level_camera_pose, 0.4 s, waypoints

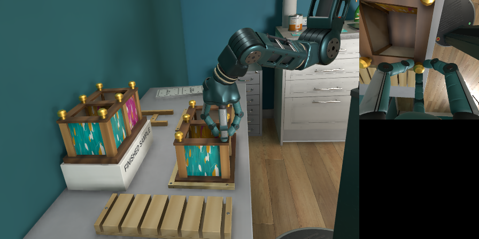R 78 368 715, 0 100 0, 82 -1 -57, 24, tips 0 -22 152, 17 10 151, -17 10 151. Base. Camera 525, -4 40 91, 99 11 0
R520592429500600500582499443024t500500500i500500500m500500500 B500500500

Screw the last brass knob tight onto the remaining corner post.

R520592429500600500600500505005t500517492i480489488m521488487
